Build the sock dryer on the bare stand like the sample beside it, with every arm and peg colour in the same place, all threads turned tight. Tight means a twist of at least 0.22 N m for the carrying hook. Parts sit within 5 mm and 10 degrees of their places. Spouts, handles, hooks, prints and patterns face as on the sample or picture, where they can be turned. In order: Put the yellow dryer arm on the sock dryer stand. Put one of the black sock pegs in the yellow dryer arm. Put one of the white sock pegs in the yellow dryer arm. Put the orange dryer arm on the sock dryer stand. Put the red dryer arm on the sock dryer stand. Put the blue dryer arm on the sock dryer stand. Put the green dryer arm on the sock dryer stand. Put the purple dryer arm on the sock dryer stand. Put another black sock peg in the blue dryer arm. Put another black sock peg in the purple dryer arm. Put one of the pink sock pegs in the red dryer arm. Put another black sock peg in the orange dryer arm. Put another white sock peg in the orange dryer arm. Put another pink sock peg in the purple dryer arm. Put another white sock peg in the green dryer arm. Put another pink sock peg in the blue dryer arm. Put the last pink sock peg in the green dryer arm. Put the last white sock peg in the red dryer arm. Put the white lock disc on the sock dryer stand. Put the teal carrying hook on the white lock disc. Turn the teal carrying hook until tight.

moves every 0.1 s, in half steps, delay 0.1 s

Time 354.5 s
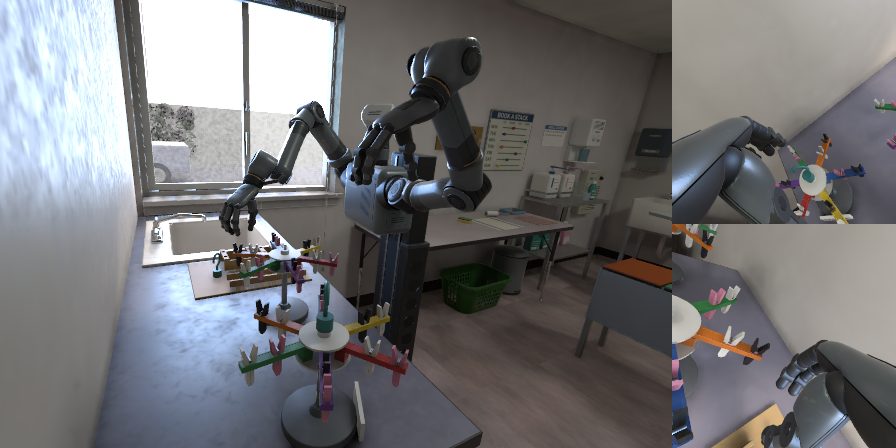C517 R430581495500600499442499418045t517515624i526575625m506578625r485576621e477490588 L525520396501600500590499544096t517513622i529394623m506393625r482393621e586533456

R416532563503560501500t500501500i500500499m500498500e524510463
R423536560500558500500t500504500i500498500e484520486
R431546553500554500500t500498500i500503500e458528501
R447554541503548501500t500499500i500502501e459534494
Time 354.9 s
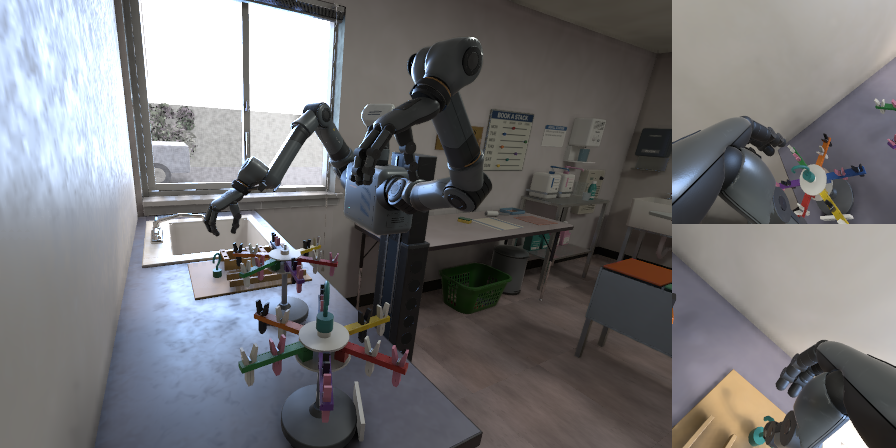C517 R412588509500600500412500452039t517519624i526573624m506576624r485576621e481492582 L525520396501600501590499544096t517513622i529394623m506393625r482393621e586533456

R469560523503540501500e470538481
R487556509500528500500e477534481
R498544501500518500500e479528490
R502524499e487518496 L503500501
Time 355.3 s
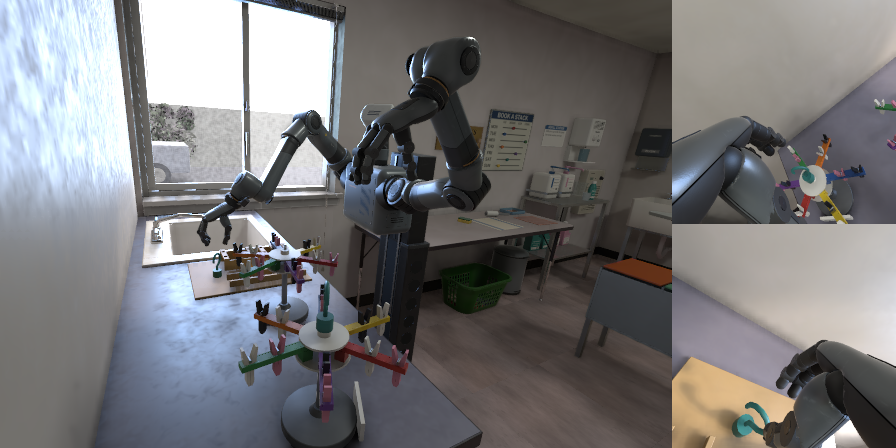C517 R404600516501600501402501480040t517519623i526575625m506575625r485576621e473499580 L524520396501600500590499544096t517513622i529394623m506393625r482393621e586533456

Re496506497
R499498503498500501500 L499498503
R501500502
R502500499
